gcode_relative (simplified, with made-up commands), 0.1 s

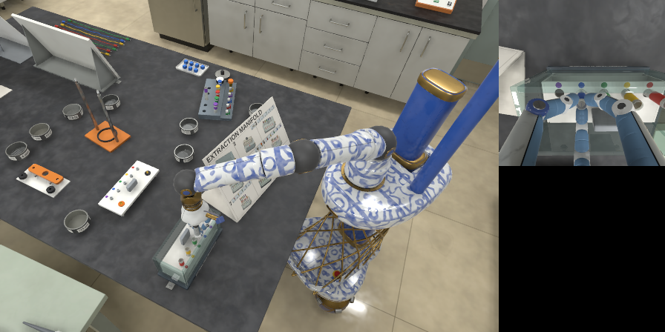R 661 -146 920, -4 7 -100, 100 2 -4, 10, tips 0 -13 146, 11 6 146, -12 7 146. Base. Camera 850 369 1924, -37 -51 -78, -83 55 4

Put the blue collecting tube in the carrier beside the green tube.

G91 G1 X0.0 Y0.1 Z0.6 A0.0 B0.0 C0.0 S0.0
M100 (thumb) -0.5 -2.3 1.9
M100 (index) 1.1 1.0 1.1
M100 (middle) -1.5 1.2 1.1
